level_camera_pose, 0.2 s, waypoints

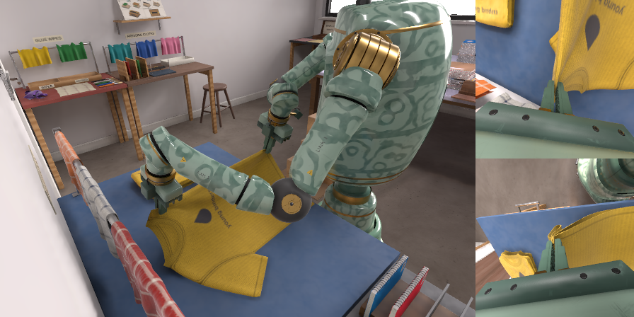R 84 469 876, -22 95 22, 66 31 -69, 4. L -220 470 576, -22 95 22, 66 31 -68, 5. Base. Camera 1376, -2 50 87, 100 4 0
R521617469478595522566531431004 L445618394478595522566531432005 B500500500

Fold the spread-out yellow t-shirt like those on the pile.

R519613471474594524567535434000 L445613394474594525567535435006
